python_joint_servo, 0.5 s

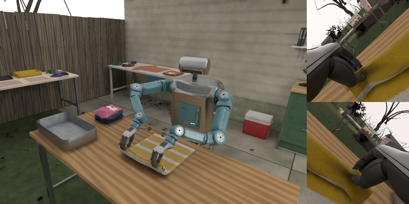R joints 101 25 -114 84 29 -50 93, 691 -117 876, 33 1 -94, 94 4 33, 8, tips 17 37 123, 22 59 125, 4 61 125. L joints 54 14 -39 85 4 -66 38, 689 124 876, 33 -1 -94, -94 2 -33, 8, tips 17 -37 123, 20 -59 125, 4 -60 125. Torso joints 244. Base. Camera 1403 690 1576, -72 -60 -34, -64 76 2
right.servo_j([1.765, 0.428, -1.983, 1.463, 0.502, -0.872, 1.623])
right.gripper.move(0.008)
right.move_thumb(0.017, 0.037, 0.123)
right.move_index(0.022, 0.059, 0.125)
right.move_middle(0.004, 0.061, 0.125)
left.servo_j([0.950, 0.246, -0.677, 1.484, 0.071, -1.150, 0.669])
left.gripper.move(0.008)
left.move_thumb(0.017, -0.037, 0.123)
left.move_index(0.020, -0.059, 0.125)
left.move_middle(0.004, -0.060, 0.125)
torso.move(0.244)
base.move(0.000, 0.000, 0.000)

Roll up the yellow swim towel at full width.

right.servo_j([1.747, 0.354, -1.986, 1.266, 0.679, -0.767, 1.469])
right.gripper.move(0.000)
right.move_thumb(0.017, 0.048, 0.119)
right.move_index(0.021, 0.052, 0.122)
right.move_middle(0.005, 0.057, 0.123)
left.servo_j([1.030, 0.192, -0.674, 1.286, 0.139, -1.110, 0.611])
left.gripper.move(0.000)
left.move_thumb(0.016, -0.046, 0.120)
left.move_index(0.021, -0.052, 0.123)
left.move_middle(0.005, -0.056, 0.123)
